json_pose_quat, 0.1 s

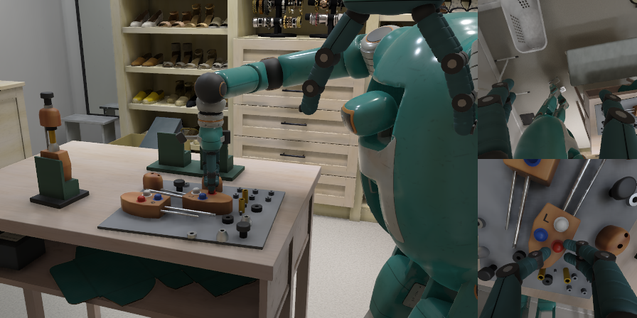R 464 -178 71, 0 0 -100, 0 -100 0, 19, tips 0 -19 145, 12 17 147, -12 17 146. L 301 437 381, -1 0 -100, 82 -58 -1, 126, tips 0 75 145, 12 -74 147, -12 -74 147. Base. Camera 467 852 466, -6 -95 -31, -100 7 0
{"right": {"position": [0.464, -0.178, 0.071], "rotation": [0.001, 1.000, 0.000, 0.002], "gripper": 0.019, "thumb": [0.000, -0.019, 0.145], "index": [0.012, 0.017, 0.147], "middle": [-0.012, 0.017, 0.146]}, "left": {"position": [0.301, 0.437, 0.381], "rotation": [0.003, -0.888, -0.460, 0.002], "gripper": 0.126, "thumb": [0.000, 0.075, 0.145], "index": [0.012, -0.074, 0.147], "middle": [-0.012, -0.074, 0.147]}, "base": [0.000, 0.000, 0.000]}

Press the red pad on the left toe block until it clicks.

{"right": {"position": [0.464, -0.186, 0.078], "rotation": [0.001, 1.000, -0.004, 0.002], "gripper": 0.022, "index": [0.012, 0.020, 0.147], "middle": [-0.012, 0.018, 0.146]}}
